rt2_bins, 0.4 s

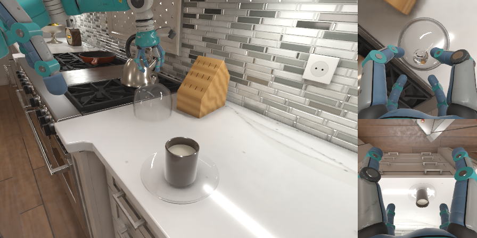R 352 38 1226, 0 0 -100, 0 100 0, 126, tips 0 -73 123, 72 0 123, 0 72 123, -72 0 123. L 392 617 1105, 13 12 -98, 68 -73 0, 58, tips 0 36 123, 36 0 123, 0 -36 123, -36 0 123. Camera 545 -127 1287, -5 88 -46, 100 8 5

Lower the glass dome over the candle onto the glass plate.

0 128 128 128 128 128 128 0 128 128 128 128 128 128 128 128 128 128 128 128 131 128 96 127 129 127 176 128 122 128 121 128 127 128 134 127 135 128 127
